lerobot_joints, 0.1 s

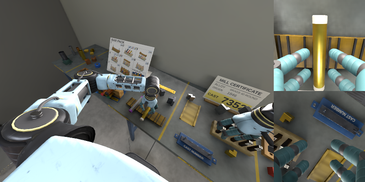R joints 91 66 -86 122 93 -94 -58, 401 -240 181, 0 0 -100, -40 91 0, 35, tips 18 -26 131, 19 25 131, -19 25 131, -19 -25 131. L joints 64 40 -80 111 70 -91 153, 413 117 52, 0 0 -100, -10 -100 0, 28, tips 19 22 131, 19 -22 131, -19 -22 131, -19 22 131. Torso joints 733. Base. Head 29 50. Camera 121 37 579, 57 31 -76, 48 -88 0
{"right_j1.pos": 91.4, "right_j2.pos": 66.2, "right_j3.pos": -85.7, "right_j4.pos": 122.4, "right_j5.pos": 93.3, "right_j6.pos": -94.4, "right_j7.pos": -57.5, "right_grip.pos": 31, "right_thumb_x.pos": 18.2, "right_thumb_y.pos": -25.6, "right_thumb_z.pos": 130.8, "right_index_x.pos": 18.6, "right_index_y.pos": 25.2, "right_index_z.pos": 131.3, "right_middle_x.pos": -18.6, "right_middle_y.pos": 25.2, "right_middle_z.pos": 131.0, "right_ring_x.pos": -18.6, "right_ring_y.pos": -25.1, "right_ring_z.pos": 130.5, "left_j1.pos": 64.5, "left_j2.pos": 40.3, "left_j3.pos": -79.8, "left_j4.pos": 111.4, "left_j5.pos": 69.5, "left_j6.pos": -90.7, "left_j7.pos": 153.5, "left_grip.pos": 25, "left_thumb_x.pos": 18.6, "left_thumb_y.pos": 21.9, "left_thumb_z.pos": 130.8, "left_index_x.pos": 18.6, "left_index_y.pos": -22.3, "left_index_z.pos": 131.0, "left_middle_x.pos": -18.6, "left_middle_y.pos": -22.0, "left_middle_z.pos": 130.9, "left_ring_x.pos": -18.6, "left_ring_y.pos": 22.0, "left_ring_z.pos": 131.2, "t1.pos": 733.3, "forward.pos": 0.0, "left.pos": 0.0, "turn_left.pos": 0.0, "pan.pos": 28.9, "tilt.pos": 49.7}

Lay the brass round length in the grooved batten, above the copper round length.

{"right_j1.pos": 91.4, "right_j2.pos": 66.2, "right_j3.pos": -85.7, "right_j4.pos": 122.3, "right_j5.pos": 93.3, "right_j6.pos": -94.4, "right_j7.pos": -57.5, "right_grip.pos": 31, "right_thumb_x.pos": 18.2, "right_thumb_y.pos": -25.7, "right_thumb_z.pos": 130.7, "right_index_x.pos": 18.6, "right_index_y.pos": 25.1, "right_index_z.pos": 131.4, "right_middle_x.pos": -18.6, "right_middle_y.pos": 24.7, "right_middle_z.pos": 131.2, "right_ring_x.pos": -18.6, "right_ring_y.pos": -25.2, "right_ring_z.pos": 130.5, "left_j1.pos": 62.4, "left_j2.pos": 40.1, "left_j3.pos": -81.1, "left_j4.pos": 110.2, "left_j5.pos": 67.1, "left_j6.pos": -88.5, "left_j7.pos": 153.1, "left_grip.pos": 25, "left_thumb_x.pos": 18.6, "left_thumb_y.pos": 21.5, "left_thumb_z.pos": 130.8, "left_index_x.pos": 18.6, "left_index_y.pos": -21.9, "left_index_z.pos": 130.9, "left_middle_x.pos": -18.6, "left_middle_y.pos": -21.4, "left_middle_z.pos": 130.8, "left_ring_x.pos": -18.6, "left_ring_y.pos": 22.3, "left_ring_z.pos": 131.2, "t1.pos": 733.3, "forward.pos": -0.1, "left.pos": 0.0, "turn_left.pos": 0.0, "pan.pos": 28.9, "tilt.pos": 49.7}
